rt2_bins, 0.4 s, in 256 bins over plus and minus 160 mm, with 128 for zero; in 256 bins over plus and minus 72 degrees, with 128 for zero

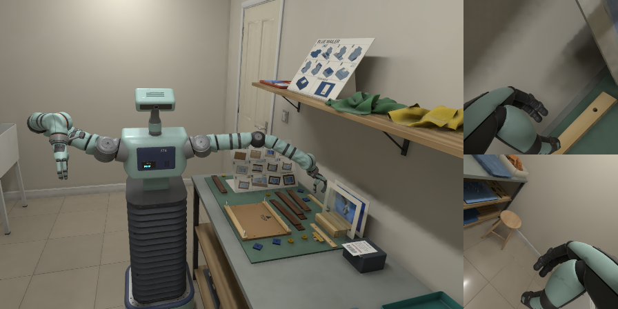R 408 -356 1154, 0 0 -100, 100 3 0, 33, tips 13 17 105, 20 62 105, 6 62 105. L 279 865 912, -1 -1 -100, 0 -100 1, 34, tips 13 -16 105, 20 -63 105, 5 -63 105. Base. Camera 1609 -88 1635, -90 29 -33, 29 96 5

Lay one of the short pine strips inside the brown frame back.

0 128 128 128 128 128 128 152 128 128 128 128 128 128 128 128 128 127 130 128 128 128 128 148 128 128 128 128 128 128 128 128 128 128 128 128
